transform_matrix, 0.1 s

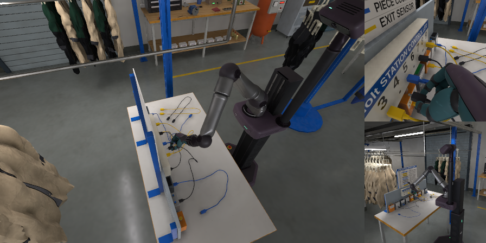R 645 66 208, 60 0 -80, 0 -100 0, 5, tips 16 32 124, 16 59 125, 7 45 64, -10 42 57, -21 42 52. Base. Camera 792 602 1087, -23 -61 -76, -94 34 1
matrix: 0.803 -0.003 0.596 0.645 -0.004 -1.000 0.000 0.066 0.596 -0.002 -0.803 0.208; gripper: 0.005; thumb: 0.016 0.032 0.124; index: 0.016 0.059 0.125; middle: 0.007 0.045 0.064; ring: -0.010 0.042 0.057; little: -0.021 0.042 0.052
base: 0.000 0.000 0.000

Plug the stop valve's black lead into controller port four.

matrix: 0.803 0.014 0.595 0.651 0.011 -1.000 0.009 0.065 0.595 -0.001 -0.804 0.207; gripper: 0.000; thumb: 0.017 0.039 0.123; index: 0.017 0.052 0.123; middle: 0.006 0.045 0.063; little: -0.022 0.042 0.051
